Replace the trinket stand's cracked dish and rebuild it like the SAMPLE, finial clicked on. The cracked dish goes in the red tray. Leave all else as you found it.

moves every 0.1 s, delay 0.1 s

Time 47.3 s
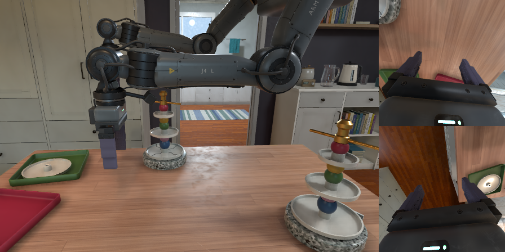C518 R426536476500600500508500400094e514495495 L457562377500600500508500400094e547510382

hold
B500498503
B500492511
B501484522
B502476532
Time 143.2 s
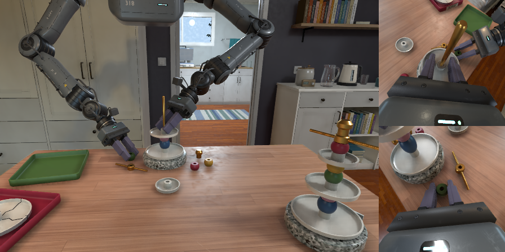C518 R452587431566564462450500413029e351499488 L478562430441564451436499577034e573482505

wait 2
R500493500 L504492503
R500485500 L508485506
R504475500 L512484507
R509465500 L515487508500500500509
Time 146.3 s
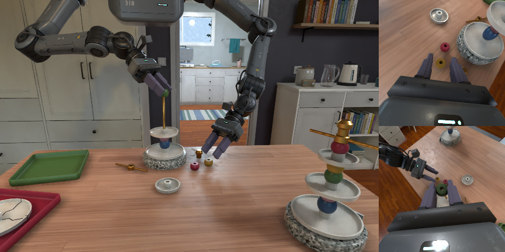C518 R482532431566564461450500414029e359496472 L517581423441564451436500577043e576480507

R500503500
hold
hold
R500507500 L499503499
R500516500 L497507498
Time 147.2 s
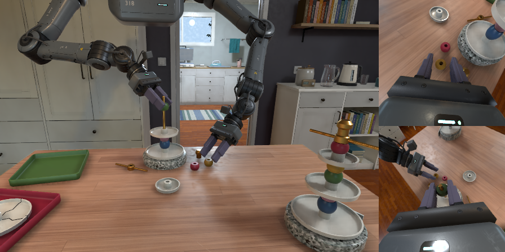C518 R482547431566564462450500414029e360500477 L516584422441564451436500577043e572482505

R500529500 L498506499
R500517500500501500516 L499506499500500500469
R500507500 L499505499
L499503500
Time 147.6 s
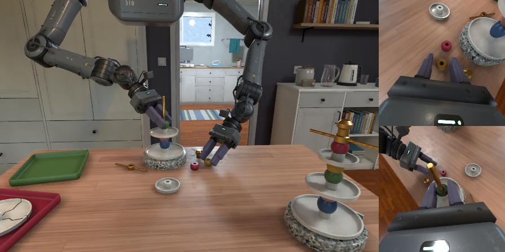C518 R482558431566564461449500414029e362501479 L515587422441564451437500577043e570484504

hold
hold
R500500500
hold
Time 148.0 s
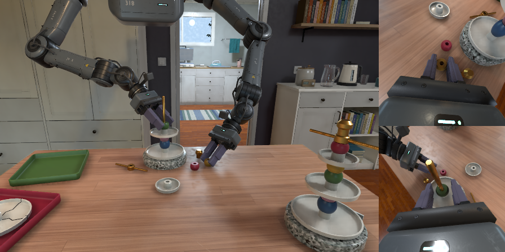C518 R482559431566564461449500414045e362501479 L515587422441564451437500577027e570484504

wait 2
R496493502 L500493500
R491485505 L499484500
R488484504 L495473501
R485487502500499500484 L489464503
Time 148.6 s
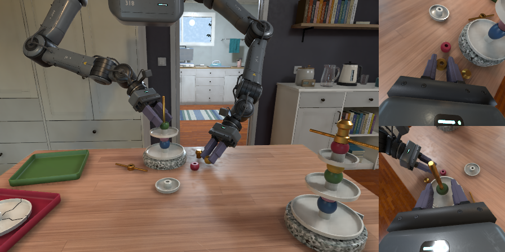C518 R480554432566564461449500414045e358499479 L514582422441565451436500577027e574480506

R481495496 L482458504
R475504488500500500500 L477456505
R471511481 L475454505
R472514475 L475454506
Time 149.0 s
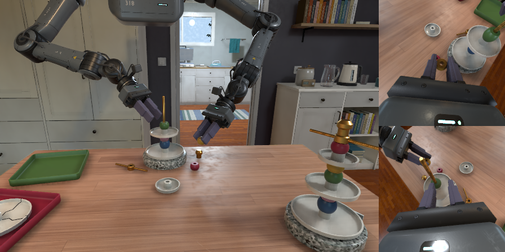C518 R470554429566564461449500414029e350495479 L506563424441565451436500577027e582472509

R485517470 L474454506
R501520467 L474454506
R516522465 L474455506
R524523465 L471457506
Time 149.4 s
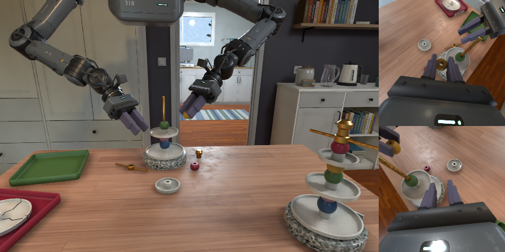C518 R466562415566564461450500414029e357496474 L495543426441565451436500577027e585466509

R528523464 L469463507
R528524463 L469470507e496495486
R527524464 L474481506
R525521467 L483493504
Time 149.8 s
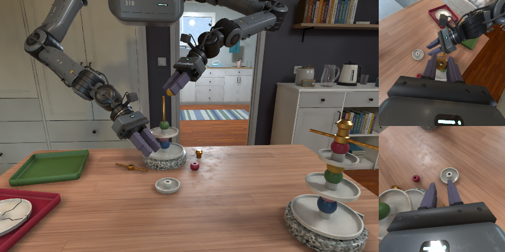C518 R479573398566564461450500414029e378498465 L481527429441564451436500577027e584465504

R519516476 L491503502
R511510485 L498509501
R504505493 L499507501
hold
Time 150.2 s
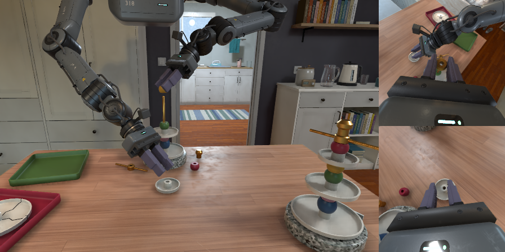C518 R486579389566564461450500414029e391497461 L478529430441565451436500577027e582466503

hold
hold
hold
L500503500
L501506500
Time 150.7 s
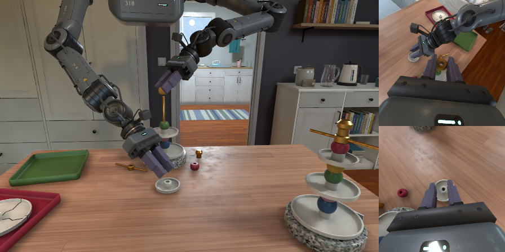C518 R486579389566564461450500414029e391497461 L478529430441564451436500577027e582467503

L500507500
L500507500
hold
L500501500
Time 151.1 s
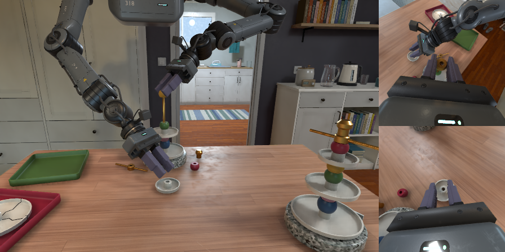C518 R486579389566564461449500414029e391497461 L478532430441564451436500577027e582468503

hold
hold
R502504499 L501506500
R503507498 L501513500
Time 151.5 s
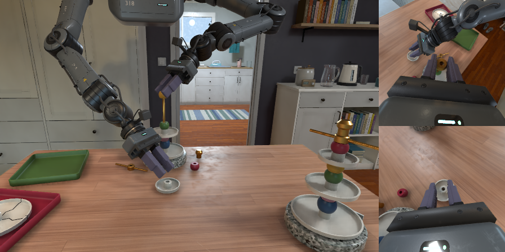C518 R486579389566564461449500414029e392497461 L478533430441565451437500577027e581468503

R504508498 L500523500
R503508498 L500533500
R503506499 L500534500
R502506499 L500531500
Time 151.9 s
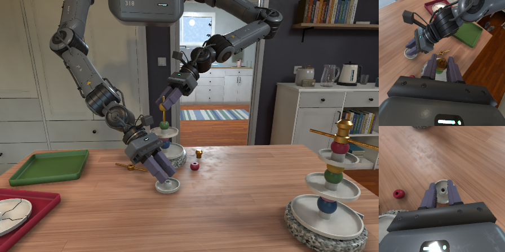C518 R488583388566564461450500414029e397497461 L478546430441564452437500577027e578474504

R502506498 L500522500
R502506498500500500483 L500513500500499500516
R501504499 L500506500
R500503500 L500502501500500500500
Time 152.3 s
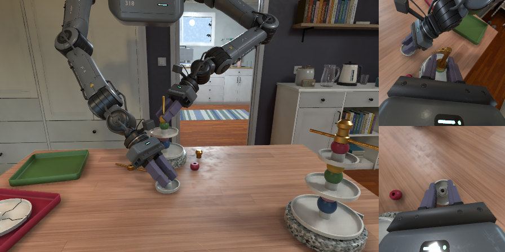C518 R489585387566564461450500414029e401496460 L478553430441564451436500577027e576477504

hold
hold
hold
hold
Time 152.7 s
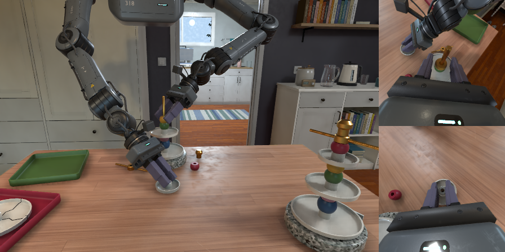C518 R489585387566564461450500414021e402496460 L478553430441564451436500577043e576477504

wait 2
R500494500 L504492503
R500485501 L508485506
R500474504 L511484506
R499465509e467503504 L512487505
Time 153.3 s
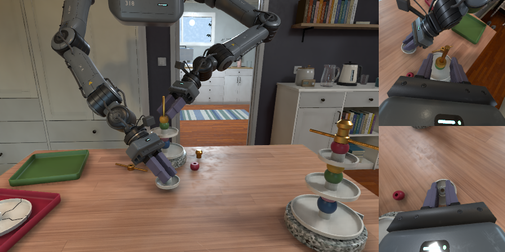C518 R489579388566564461449500414021e394497460 L481548432441564451436500577043e580474507

R498459514 L516496503
R498457519 L522506500
R498456521 L529514496
R498455522 L534520493
